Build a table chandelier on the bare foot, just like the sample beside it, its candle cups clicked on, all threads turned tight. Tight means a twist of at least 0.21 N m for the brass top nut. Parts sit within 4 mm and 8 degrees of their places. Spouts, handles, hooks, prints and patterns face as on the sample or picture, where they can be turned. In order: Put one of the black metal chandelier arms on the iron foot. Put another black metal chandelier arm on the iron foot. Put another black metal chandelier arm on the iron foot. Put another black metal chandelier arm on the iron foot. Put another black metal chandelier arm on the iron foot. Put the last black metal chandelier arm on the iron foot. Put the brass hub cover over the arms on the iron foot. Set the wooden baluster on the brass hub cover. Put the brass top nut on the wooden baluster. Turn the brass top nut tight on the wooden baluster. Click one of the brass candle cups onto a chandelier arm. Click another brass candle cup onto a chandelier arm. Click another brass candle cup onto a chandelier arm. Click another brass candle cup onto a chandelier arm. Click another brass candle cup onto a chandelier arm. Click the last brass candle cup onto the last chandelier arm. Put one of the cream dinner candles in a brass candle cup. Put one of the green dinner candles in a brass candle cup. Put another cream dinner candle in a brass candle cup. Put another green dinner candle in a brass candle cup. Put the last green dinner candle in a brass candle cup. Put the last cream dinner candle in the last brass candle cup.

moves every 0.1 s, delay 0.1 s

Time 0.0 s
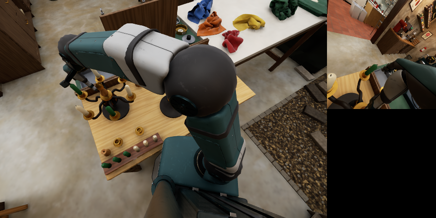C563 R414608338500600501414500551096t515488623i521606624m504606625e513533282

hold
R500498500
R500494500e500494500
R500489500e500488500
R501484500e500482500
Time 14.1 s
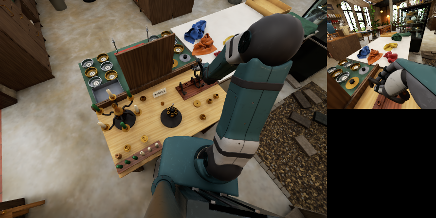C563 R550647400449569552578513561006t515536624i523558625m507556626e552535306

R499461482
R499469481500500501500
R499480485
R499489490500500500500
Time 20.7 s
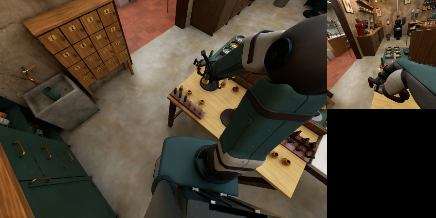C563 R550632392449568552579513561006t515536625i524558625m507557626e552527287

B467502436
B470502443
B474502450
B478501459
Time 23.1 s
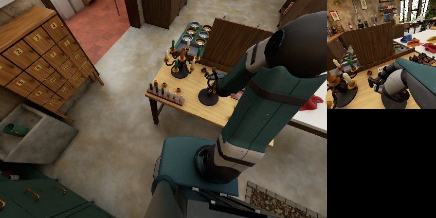C563 R574653381460567562589515542006t515536625i524557625m507556626e562535304

R536533482499510501500
R533534483500510501500
R526534487500507500500
R519531491500505500500
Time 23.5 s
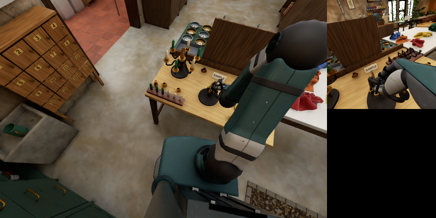C563 R588668374468567567594516529006t515536625i524557625m507557626e573545314

R511523495500503500500
R505515497
R502507499
hold
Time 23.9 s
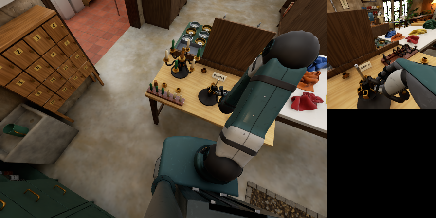C563 R592677372470567568595516526006t515536625i524557625m507556626e577552319

hold
hold
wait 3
R500501500499501502500
R501503501498502503500
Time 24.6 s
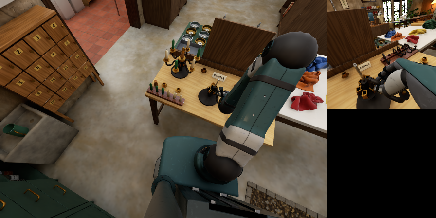C563 R592677372470567568595517525006t515536625i524557625m507556626e577552319

R501505501
R501507500499501501500
hold
hold
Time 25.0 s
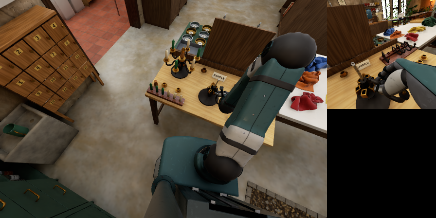C563 R593680372469567567595520523006t515536625i524557625m507557626e578553320

hold
hold
R500500500
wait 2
R500502500
R500504500
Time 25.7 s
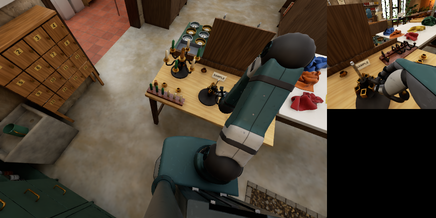C563 R593680373469567567595520523006t515536625i524557625m507557626e578554320

R500503500
hold
hold
R500502500t502515495i498493498m499493497
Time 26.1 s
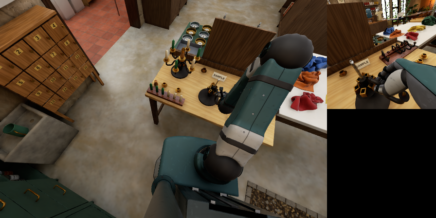C563 R593681372469567567595520523006t515535625i524557625m507556626e578554321

R499505500500500500500t501505498i499498499m500498499
R499507500t500499500i500501500m500501500
R498508500t500497500i501504500m500503500
R498507500t499495500i501506500m500505500
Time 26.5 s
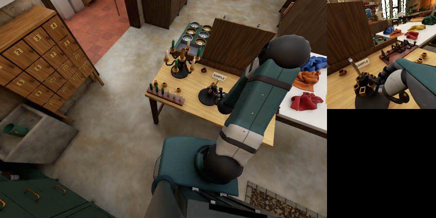C563 R592683373469567567595520523007t516535625i523557625m507557626e578556322

R499505500500500500500i500502500
R500503500t500498500i500501501m500504500
R500501500
Ri500501500m500501499
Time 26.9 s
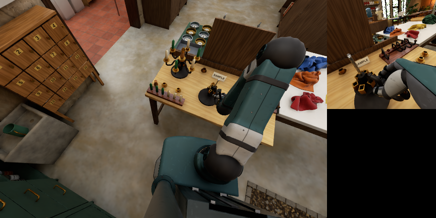C563 R592685372469567567595520524017t515530625i524561625m507562626e579558324

Rt500501500
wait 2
Rt500498499i500503500m500502500
hold
Rt500498500
hold
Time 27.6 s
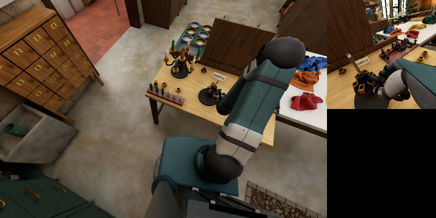C563 R592685372469567567595520524020t515529624i524565625m507564625e579558324

hold
R500501499498499500500
R500501499495499501500
R501502498490498502500
R502504497485497503500
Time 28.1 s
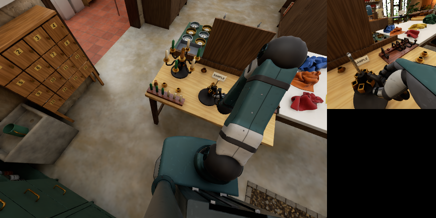C563 R592686372467572561594524524021t515529624i524565625m507565625e578556322

R503505496481496505500
R503505496479495506500
R503505496478494507500
R503506495478494507500
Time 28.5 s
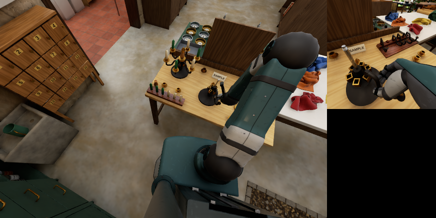C563 R592689369457583534590538521021t515529624i524565625m507565625e578551318

R504507495478493508500
R504507495478493509500
R503506496481494508500
R502506496485495507500
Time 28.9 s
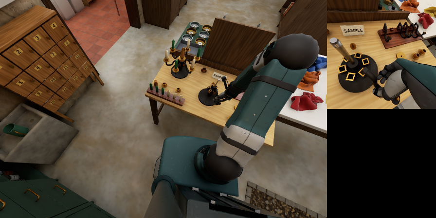C563 R593692366445583503583554515021t515529624i524565625m507565625e580555320

R502504497489496505500
R501503498493498504500
hold
hold
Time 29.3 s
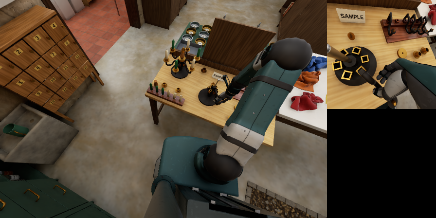C563 R594693365440580492579560511021t515529624i524565625m507565625e581558322

hold
hold
hold
R496500500
R493499500500501500500
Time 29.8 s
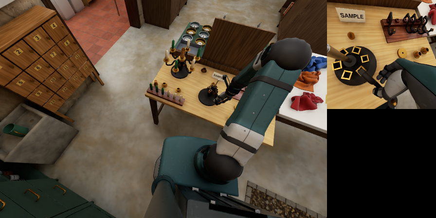C563 R593693365440580492579560511021t515529624i524565625m507565625e581558322

R493497500
R494496499500501500500
R497499499
R500503500
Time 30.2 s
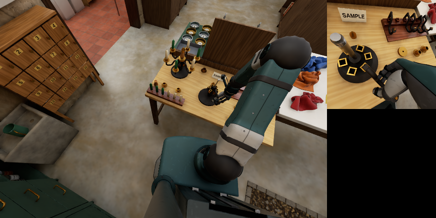C563 R591692365440580493579560510021t515529624i524565625m507565625e580556322

R501506500
R502507500
R505504500500501500500
R507500500500502500500
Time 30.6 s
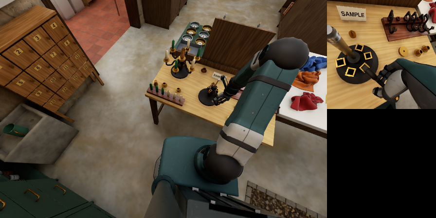C563 R592694365440580493579560510021t515529624i524565625m507565625e581558323

hold
hold
hold
hold
hold
